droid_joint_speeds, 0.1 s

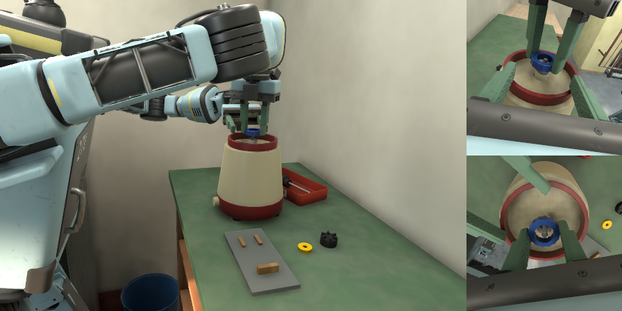R joints 121 3 -94 73 -73 91 -161, 481 40 216, 0 0 -100, 78 -63 0, 39. L joints 75 46 -59 95 -39 56 -71, 483 84 209, -8 -98 -18, -100 8 -1, 75. Torso joints 490. Base. Camera 221 -726 399, 25 92 -30, 97 -25 3

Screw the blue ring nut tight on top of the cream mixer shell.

[-0.05, 0.04, -0.03, 0.07, -0.04, -0.05, 0.02, 0.73, -0.06, -0.01, -0.01, -0.01, -0.01, -0.01, -0.06, 0.31, 0.000, 0.000, 0.000, 0.00]
